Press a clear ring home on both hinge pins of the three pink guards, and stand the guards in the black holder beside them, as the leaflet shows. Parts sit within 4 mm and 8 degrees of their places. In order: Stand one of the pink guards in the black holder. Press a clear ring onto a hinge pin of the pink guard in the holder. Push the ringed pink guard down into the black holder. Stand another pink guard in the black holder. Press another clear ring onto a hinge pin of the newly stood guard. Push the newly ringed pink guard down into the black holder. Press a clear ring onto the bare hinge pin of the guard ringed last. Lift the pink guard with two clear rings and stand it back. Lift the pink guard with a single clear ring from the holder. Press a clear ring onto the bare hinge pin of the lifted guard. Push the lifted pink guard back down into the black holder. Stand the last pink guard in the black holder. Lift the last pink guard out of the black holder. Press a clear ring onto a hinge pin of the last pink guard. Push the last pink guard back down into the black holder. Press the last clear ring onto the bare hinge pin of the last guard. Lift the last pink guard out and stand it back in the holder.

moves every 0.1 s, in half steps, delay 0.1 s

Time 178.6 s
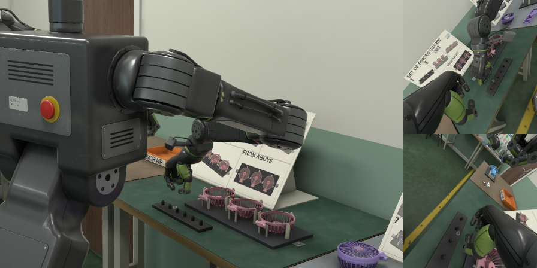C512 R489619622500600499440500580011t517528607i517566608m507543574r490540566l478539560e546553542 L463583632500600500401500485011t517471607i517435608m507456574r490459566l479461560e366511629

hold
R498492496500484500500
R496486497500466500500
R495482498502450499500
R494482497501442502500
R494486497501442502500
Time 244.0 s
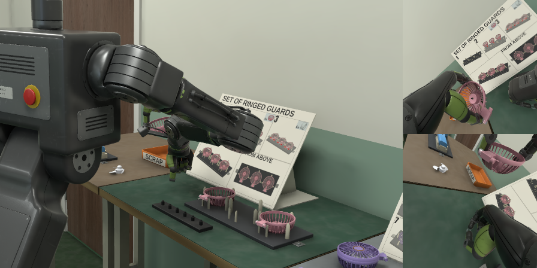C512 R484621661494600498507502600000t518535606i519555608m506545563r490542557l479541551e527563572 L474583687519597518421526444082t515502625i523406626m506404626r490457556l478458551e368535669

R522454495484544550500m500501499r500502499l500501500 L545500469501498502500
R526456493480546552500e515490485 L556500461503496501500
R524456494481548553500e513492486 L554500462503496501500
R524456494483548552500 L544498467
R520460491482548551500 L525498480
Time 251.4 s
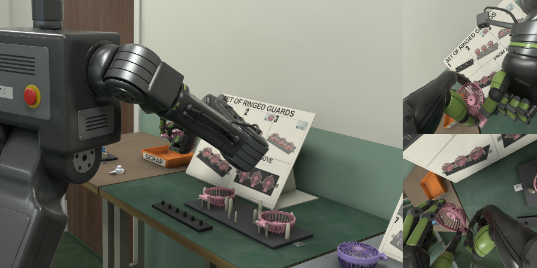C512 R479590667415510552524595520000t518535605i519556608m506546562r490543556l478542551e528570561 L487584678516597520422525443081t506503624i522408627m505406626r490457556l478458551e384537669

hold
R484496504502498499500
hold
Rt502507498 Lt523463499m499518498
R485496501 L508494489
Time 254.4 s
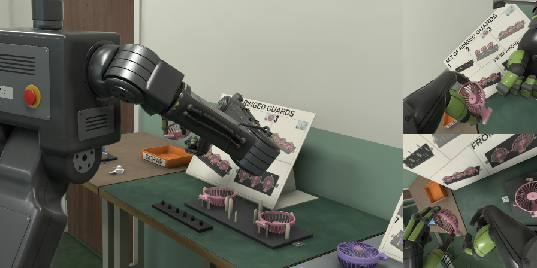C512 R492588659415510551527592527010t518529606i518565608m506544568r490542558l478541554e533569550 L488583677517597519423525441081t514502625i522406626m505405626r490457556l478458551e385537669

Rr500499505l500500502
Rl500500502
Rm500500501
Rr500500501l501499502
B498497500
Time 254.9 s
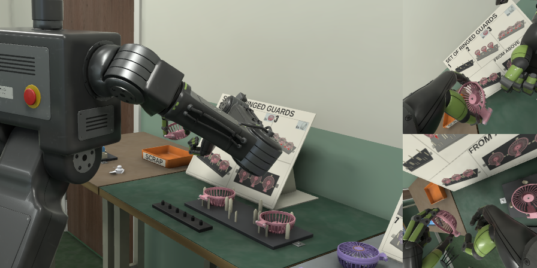C512 R493588658415510551527592527011t518529606i518566608m506544573r490540565l478540559e534569549 L488583677517597519423525441081t514502625i522406626m505405626r490457556l478458551e385537669

B492487500
B485474500
B478462500
B473454499
B471452499
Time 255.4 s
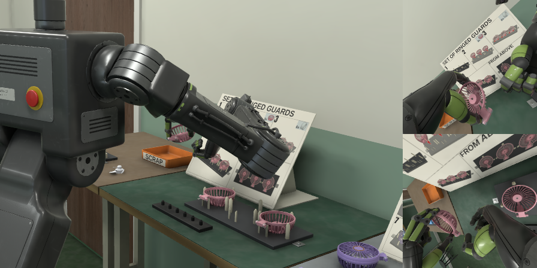C512 R497588649415510551527592527010t518529606i518566608m506543574r490540566l479539560e539569539 L493584668517597519423525441081t514502625i522406626m505405626r490457556l478458551e390537659

B473455500
B477462500
B484473500
B492487500
Lt499465499i500514501m501519498
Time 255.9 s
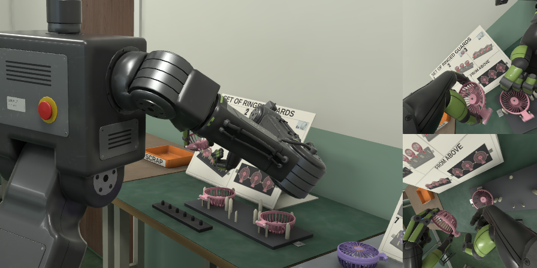C512 R510588624415510551527592527010t518529606i518566608m506543574r490540566l479539560e550569517 L505583643517597520423525442081t514502625i522406626m505405626r490457556l478458551e401537636

hold
hold
hold
hold
hold
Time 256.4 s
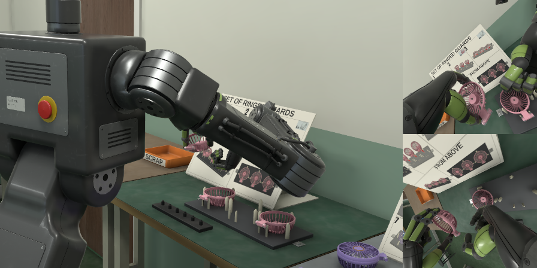C512 R509588625415510551527592527010t518529606i518566608m506543574r490540566l479539560e550569516 L504584644517597519423525441081t512502625i523406626m506405626r490457556l478458551e402537635

Lt502465499m500520498
hold
hold
R509496486502490487500 Lt503465499i498514501
R521494471506480474500
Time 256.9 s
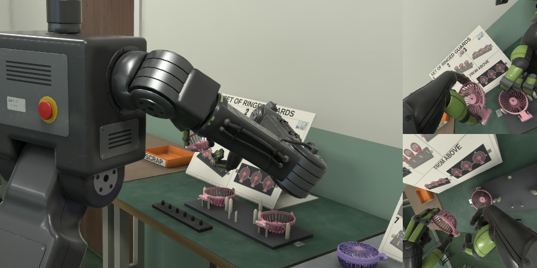C512 R510588624415510551527592527010t518529606i518566608m506543574r490540566l479539560e550569515 L505584643517597519423525441081t512502625i523406626m506405626r490457556l478458551e402537635

R530490459509470461500
R533490452510462451500
R539490450511460449500
R538490448511460449500 L500498496
R535490447510458447500 L516506480500508504500
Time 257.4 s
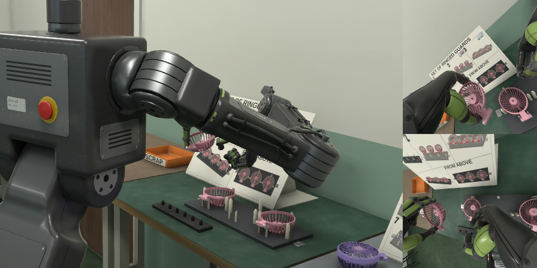C512 R517588614412535531546578542010t518529606i518566608m506543574r490540566l479539560e556561511 L505583643517597519423525441081t514502625i522406626m506405626r490457556l478458551e402537635

R534490445510458447500 L534514459499516510500
R534490445511460449500 L551522443498520513500
R534490445511460449500 L560526434497524515500
R533492443510458447500 L563528427498526517500e583494478
R531492444510458447500 L565528426497528515500t503465499
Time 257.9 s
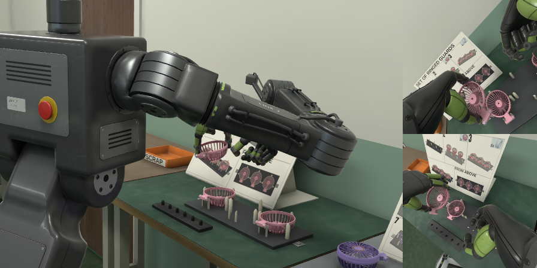C512 R529587597435576505556542572010t518529606i518566608m506543574r490540566l479539560e560553502 L515589632510598516413516453081t514502625i522406626m506405626r490457556l478458551e414538633

R530492445511460449500 L566528424497528515500
R527492445511460449500 L565530426497528515500
R525496446509460450500 L558532435497526515500
R524496451509464454500 L547534448499524514500
R518496461508472464500 L528538467498524513500
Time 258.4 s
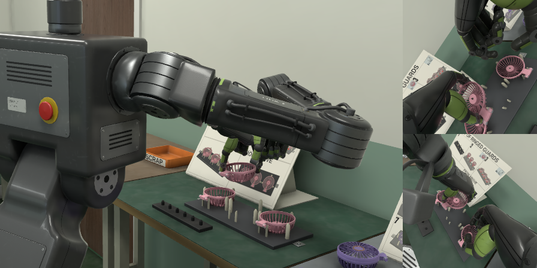C512 R539587582480598497537510592010t518529606i518566608m506543574r490540566l479539560e562546487 L533598612498599512403500477081t515502625i522406626m506405626r490457556l478458551e436539623

R513496473505480475500 L512536484499520510500
R504498486502490487500 L501522497498510505500
hold
L496498500500500500500
hold
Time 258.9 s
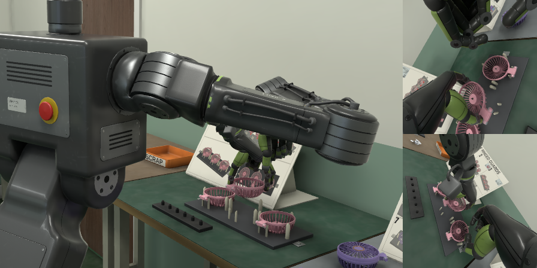C512 R544587576500600500523500597010t518529606i518566608m506543574r490540566l479539560e561542479 L537605607491599511401492491081t515502625i522406626m506405626r490457556l478458551e443543617

L496500497t500465499
L497518495501494497500e498528492
R497496499 L495536491502490495500e496548488
L494546494500492496500
L497542499
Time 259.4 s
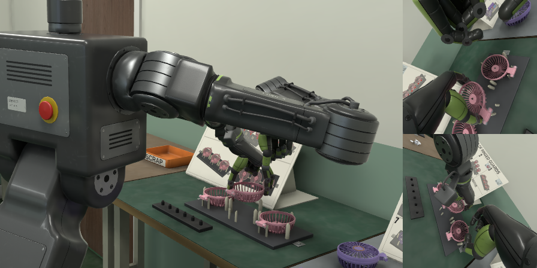C512 R544587576500600500523500597010t518529606i518566608m506543574r490540566l479539560e561542479 L537608606491599511401493488081t515502625i522406626m506405626r490457556l478458551e442548616

L497524499
L497506499
hold
hold
hold
L497502499500498500500
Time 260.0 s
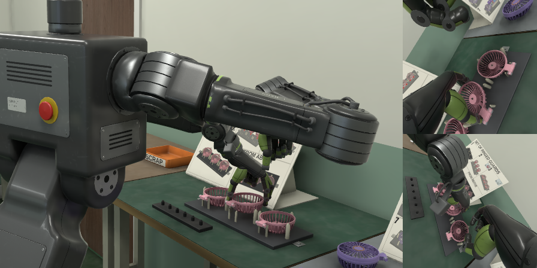C512 R544586576500600500523500597010t518529606i518566608m506543574r490540566l479539560e561542479 L537616606492599511401494485081t515502625i522406626m506405626r490457556l478458551e442552615

L497506499501496502500
L497508499
L497508499
L497508499
L497508499
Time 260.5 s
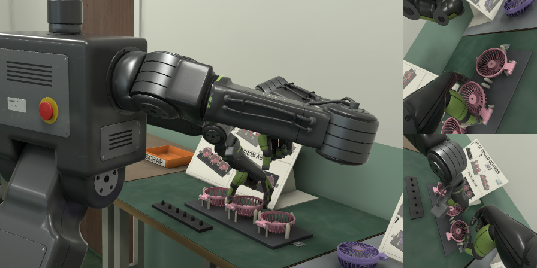C512 R544586576500600500523500597010t518529606i518566608m506543574r490540566l479539560e561542479 L537618606491599511402493484081t515502625i522406626m506405626r490457556l478458551e443553614

L497510499e500516491
L497510499e499522489
L497510499e500516491
L497496499e503494501
hold
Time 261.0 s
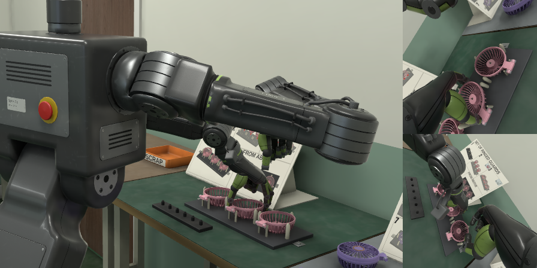C512 R543586576500600500523500597010t518529606i518566608m506543574r490540566l479539560e561542479 L537620606491599511402493484081t512502625i522406626m506405626r490457556l478458551e443556612

hold
L496498500
hold
hold
Lt501482501i500507501m500510500
